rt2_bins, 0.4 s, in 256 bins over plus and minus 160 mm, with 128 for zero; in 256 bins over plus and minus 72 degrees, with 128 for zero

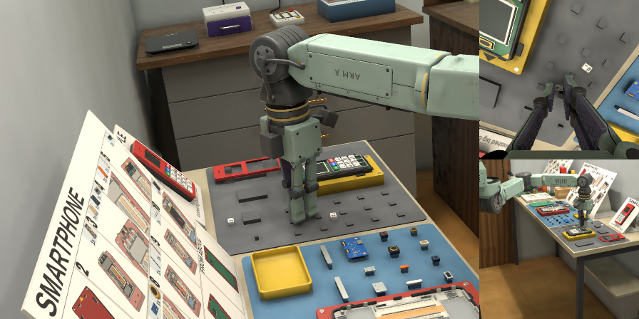R 740 41 784, 0 0 -100, -50 86 0, 13. Base. Camera 801 934 1259, 2 -92 -39, -99 4 -14

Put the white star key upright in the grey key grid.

0 127 128 145 128 128 130 231 128 128 128
